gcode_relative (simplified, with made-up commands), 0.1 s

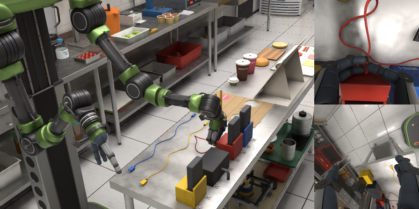R 534 -222 230, 32 0 -95, -88 37 -30, 126, tips 0 -75 146, 12 74 147, -12 74 147. L 653 324 34, -3 0 -100, 3 100 0, 2, tips 0 8 126, 12 -10 131, -12 -11 130. Base. Camera 1273 -909 965, -53 70 -47, 82 57 -7

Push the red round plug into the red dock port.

T2 G91 G1 X-0.7 Y0.3 Z0.1 A0.0 B0.0 C0.0 S0.0
